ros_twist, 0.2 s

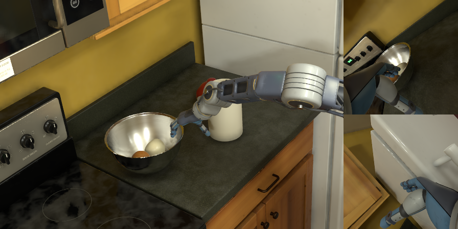R 631 -192 535, 88 45 13, 44 -89 9, 81, tips 13 -10 103, 18 89 104, 3 90 105, -11 90 102. L 842 339 121, 12 -14 -98, -91 -41 -5, 81, tips 13 19 99, 18 -91 103, 3 -90 104, -11 -91 101. Camera -182 1481 1163, 59 -61 -53, -76 -64 -10

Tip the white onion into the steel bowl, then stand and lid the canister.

right_twist: {linear: {x: 0.000, y: 0.000, z: 0.000}, angular: {x: 0.00, y: 0.00, z: 0.00}}
right_gripper: {position: 0.081}
right_thumb: {thumb_x: 0.000, thumb_y: 0.000, thumb_z: 0.000}
right_index: {index_x: 0.000, index_y: 0.000, index_z: 0.000}
right_middle: {middle_x: 0.000, middle_y: 0.000, middle_z: 0.000}
right_ring: {ring_x: 0.000, ring_y: 0.000, ring_z: 0.000}
left_twist: {linear: {x: -0.009, y: -0.009, z: -0.056}, angular: {x: 0.00, y: 0.00, z: 0.00}}
left_gripper: {position: 0.081}
left_thumb: {thumb_x: 0.000, thumb_y: -0.023, thumb_z: 0.013}
left_index: {index_x: 0.000, index_y: 0.017, index_z: 0.006}
left_middle: {middle_x: 0.000, middle_y: 0.004, middle_z: 0.002}
left_ring: {ring_x: 0.000, ring_y: 0.014, ring_z: -0.002}
